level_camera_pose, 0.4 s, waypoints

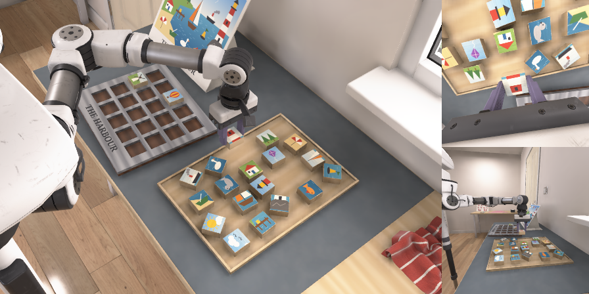R 51 895 795, 0 100 0, -81 0 -59, 44. Base. Camera 982, 2 76 64, 100 -3 0
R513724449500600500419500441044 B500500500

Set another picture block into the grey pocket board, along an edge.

R496724456500600500400500509034
